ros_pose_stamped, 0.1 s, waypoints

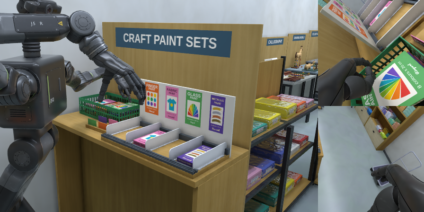R 381 -325 405, 0 0 -100, 100 0 0, 96, tips 15 -12 123, 21 106 124, 4 106 125, -13 107 122, -28 104 102. L 244 731 142, 11 11 -99, -76 65 -1, 0, tips 33 -78 94, 29 -110 121, 5 -41 64, -10 -38 58, -22 -38 55. Base. Camera 513 -1160 613, -3 96 -26, 100 3 2
right_pose: {position: {x: 0.3815, y: -0.3251, z: 0.4052}, orientation: {x: 0.707, y: 0.707, z: 0.001, w: 0.000}}
right_gripper: {position: 0.0960}
right_thumb: {thumb_x: 0.0150, thumb_y: -0.0120, thumb_z: 0.1231}
right_index: {index_x: 0.0211, index_y: 0.1056, index_z: 0.1242}
right_middle: {middle_x: 0.0040, middle_y: 0.1063, middle_z: 0.1253}
right_ring: {ring_x: -0.0125, ring_y: 0.1067, ring_z: 0.1216}
right_little: {little_x: -0.0281, little_y: 0.1044, little_z: 0.1022}
left_pose: {position: {x: 0.2436, y: 0.7311, z: 0.1423}, orientation: {x: -0.418, y: 0.905, z: 0.029, w: 0.072}}
left_gripper: {position: 0.0000}
left_thumb: {thumb_x: 0.0331, thumb_y: -0.0776, thumb_z: 0.0942}
left_index: {index_x: 0.0287, index_y: -0.1095, index_z: 0.1211}
left_middle: {middle_x: 0.0053, middle_y: -0.0407, middle_z: 0.0639}
left_ring: {ring_x: -0.0097, ring_y: -0.0381, ring_z: 0.0584}
left_little: {little_x: -0.0220, little_y: -0.0377, little_z: 0.0545}
base: {forward: 0.0000, left: 0.0000, turn_left: 0.000}

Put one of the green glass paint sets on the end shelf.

right_pose: {position: {x: 0.3814, y: -0.3250, z: 0.4053}, orientation: {x: 0.707, y: 0.707, z: 0.000, w: -0.001}}
left_pose: {position: {x: 0.2435, y: 0.7312, z: 0.1418}, orientation: {x: -0.418, y: 0.905, z: 0.029, w: 0.072}}
left_thumb: {thumb_x: 0.0331, thumb_y: -0.0666, thumb_z: 0.1057}
left_index: {index_x: 0.0277, index_y: -0.1136, index_z: 0.1190}
left_middle: {middle_x: 0.0053, middle_y: -0.0412, middle_z: 0.0714}
left_ring: {ring_x: -0.0097, ring_y: -0.0376, ring_z: 0.0613}
left_little: {little_x: -0.0218, little_y: -0.0375, little_z: 0.0553}
